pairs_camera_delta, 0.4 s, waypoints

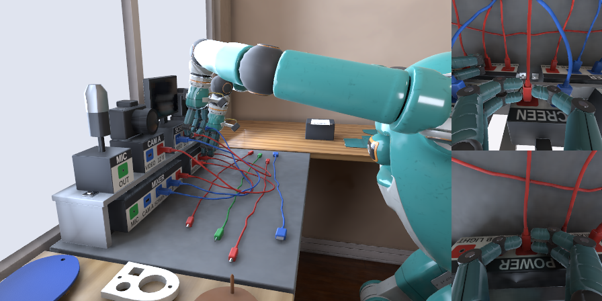R -55 15 1116, -18 94 30, -25 25 -94, 13, tips 0 -16 130, 12 14 131, -12 14 131. L -95 -39 944, -16 93 34, -29 28 -91, 12, tips 0 15 129, 12 -14 130, -12 -14 131. Base. Camera 346, -1 -96 -27

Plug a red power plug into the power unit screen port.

R: position x=+6 y=-10 z=-4 rotation rx=+0.0 ry=+0.1 rz=-0.1 grip=+3 thumb thumb_x=+0 thumb_y=-1 thumb_z=+0 index index_x=+0 index_y=+1 index_z=+0 middle middle_x=+0 middle_y=+1 middle_z=+0 | L: position x=+4 y=-8 z=-5 grip=+5 thumb thumb_x=+0 thumb_y=+3 thumb_z=+1 index index_x=+0 index_y=-2 index_z=+0 middle middle_x=+0 middle_y=-1 middle_z=+0 | base forward=+0 left=+0 turn_left=+0.0
